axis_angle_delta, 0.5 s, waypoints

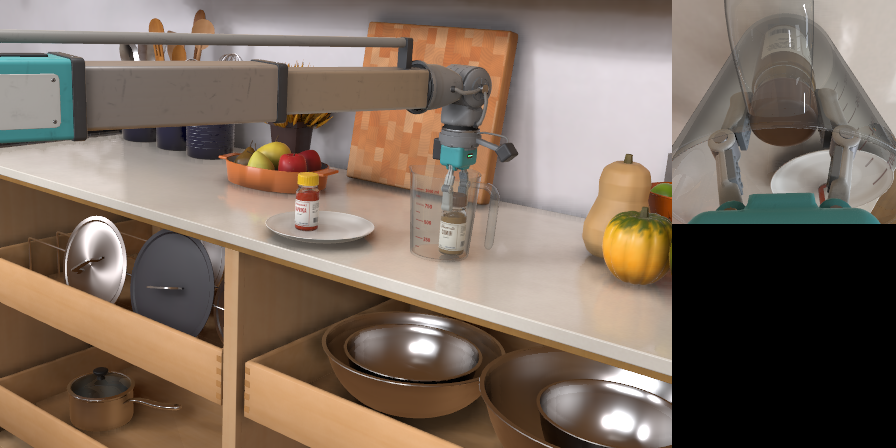R 333 940 96, 1 0 -100, 0 -100 0, 37. Camera 1005 -261 417, -59 77 -26, 78 62 5

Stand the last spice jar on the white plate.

position: 0.0 0.0 12.4; gripper: 2.9
